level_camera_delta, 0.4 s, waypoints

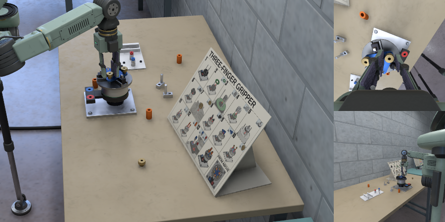R -175 979 1606, 0 100 0, -87 0 -50, 28. Base. Camera 1139, 1 58 81, 100 -3 0

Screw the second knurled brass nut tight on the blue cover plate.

R500501500500390500500 B500500500
